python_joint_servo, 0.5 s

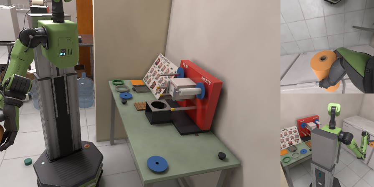R joints 21 30 114 -107 -115, 516 -437 267, 47 -85 -22, 9 30 -95, 74, tips 16 5 125, 21 95 126, 4 93 126, -12 90 121. Torso joints 701. Base. Camera 1278 -400 775, -68 58 -44, 61 78 8
arm.servo_j([0.373, 0.530, 1.998, -1.866, -2.010])
arm.gripper.move(0.074)
arm.move_thumb(0.016, 0.005, 0.125)
arm.move_index(0.021, 0.095, 0.126)
arm.move_middle(0.004, 0.093, 0.126)
arm.move_ring(-0.012, 0.090, 0.121)
torso.move(0.701)
base.move(0.000, 0.000, 0.000)

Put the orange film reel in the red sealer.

arm.servo_j([0.375, 0.527, 1.997, -1.866, -2.012])
arm.gripper.move(0.060)
arm.move_thumb(0.015, 0.032, 0.122)
arm.move_index(0.021, 0.087, 0.128)
arm.move_middle(0.004, 0.079, 0.125)
arm.move_ring(-0.012, 0.087, 0.121)
base.move(-0.129, 0.000, -0.001)
